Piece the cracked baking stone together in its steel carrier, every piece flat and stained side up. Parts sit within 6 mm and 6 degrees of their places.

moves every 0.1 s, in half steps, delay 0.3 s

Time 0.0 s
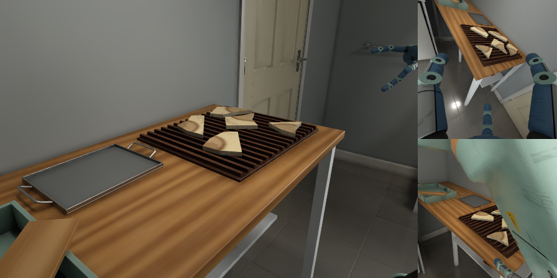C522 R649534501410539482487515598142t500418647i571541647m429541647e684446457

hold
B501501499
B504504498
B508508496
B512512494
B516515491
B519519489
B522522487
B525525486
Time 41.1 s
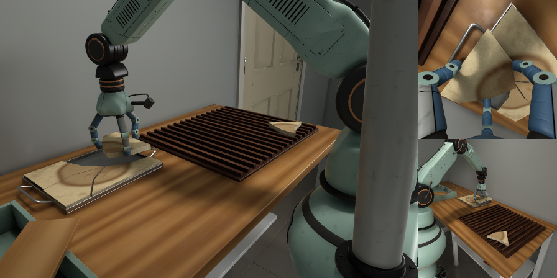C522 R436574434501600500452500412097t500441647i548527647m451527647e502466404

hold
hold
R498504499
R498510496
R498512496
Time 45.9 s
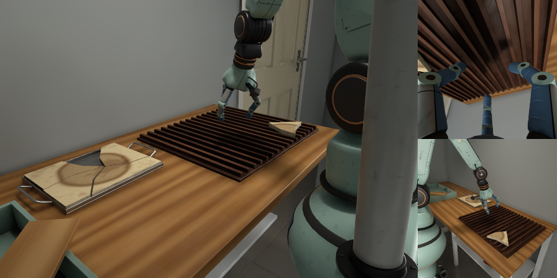C522 R521558465485595528404479519086t500449647i544526646m456525646e553435394

R609506544500528496500
R602506539501520494500
R590506534501510494500
R566506526501504494500
R543504517
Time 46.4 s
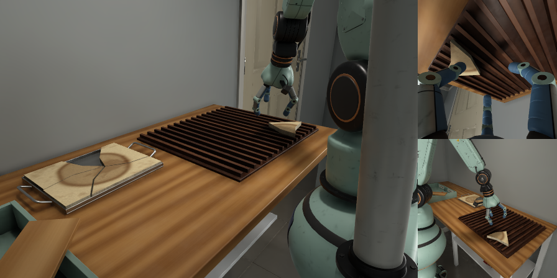C522 R551559476495595531412481544086t500449647i544526646m456525646e558435399

R523502509500500496500
hold
hold
hold
hold
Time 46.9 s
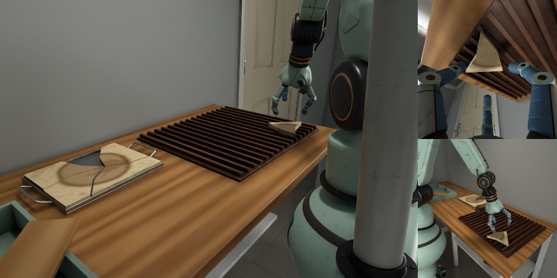C522 R562560480498595532413483546086t500449647i544526646m456525646e560436402

R499512509493500500500
R499522516484500499500
R499528521472500499500
R499530521465500500500
R499534516466502498500
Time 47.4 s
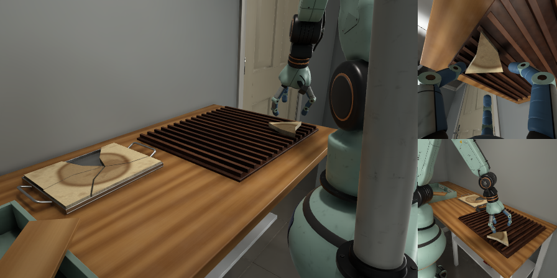C522 R562562481499597526412486546086t500449647i544526646m456525646e560438407

R500538512473502498500
R500540507484500499500
R501536503
R500530500
R500524500t500506500i495497500m505497500
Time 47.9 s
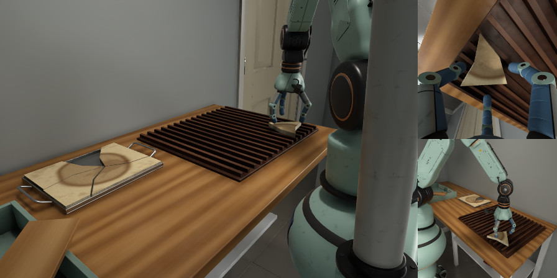C522 R562573485500600499413500549086t500449647i544526646m456525646e560447425

R500514500t500512500i490494500m511494500
Rt500512500i490494500
Rt500501500i499499500m501499500
Rt500510498i487492497m513492497
Rt500525492i469482488m531482488
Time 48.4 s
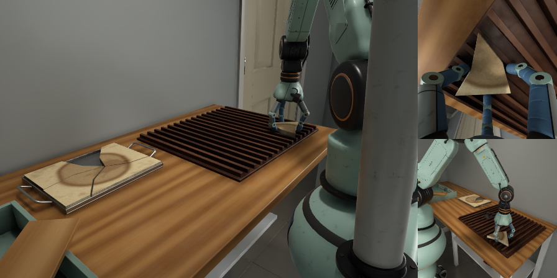C522 R562577484500600499413500549070t500458647i537522647m463522647e559450428

Rt500537484i456475475m544475475
Rt500537484
Rt500535485
Rt500534486i458475476
Ri459475476m541474476
hold
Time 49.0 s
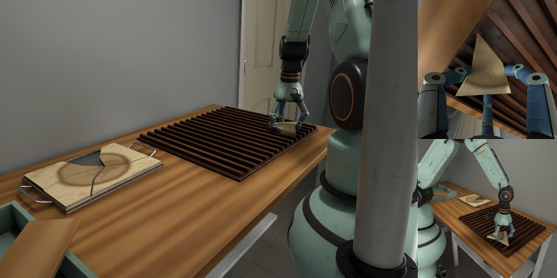C522 R562577484500600500413500549065t500461646i535521646m465521646e559450428

hold
R490482496
R478464494
R454460483507496500500
R430460473513494501500
R408466462518488504500
R392474457524482507500t500533487i459475477m541475477
R386482456524480510500
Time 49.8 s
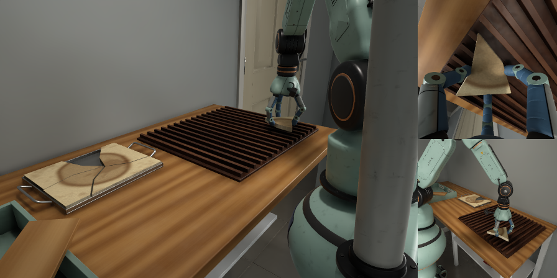C522 R552569481500600505412497547065t500461646i535521646m465521646e556444419

R386486456521478511500
R386490456517478510500
R383494457512480512500
R381496457505482510500
R382496458502482508500
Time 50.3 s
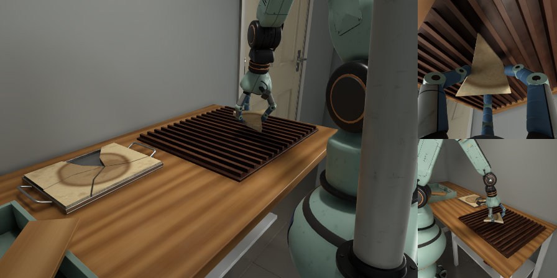C522 R525565471491597523406484529065t500461646i535521646m465521646e549438403

R381498457499482506500
R381500457497482505500
R379502456497480505500
R381504457499480506500
R379506456498482503500
